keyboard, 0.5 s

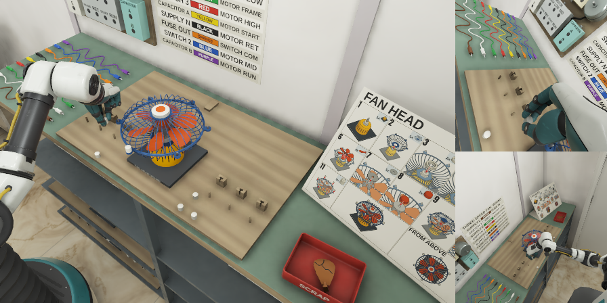R -318 606 692, 1 100 2, -6 -2 100, 4, tips 15 36 124, 24 55 126, 6 57 125, -10 42 56, -22 41 51. Base. Camera 731, 1 72 69, 100 -1 0

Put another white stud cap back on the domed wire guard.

> d42 r45 s21 k1 q6 x4
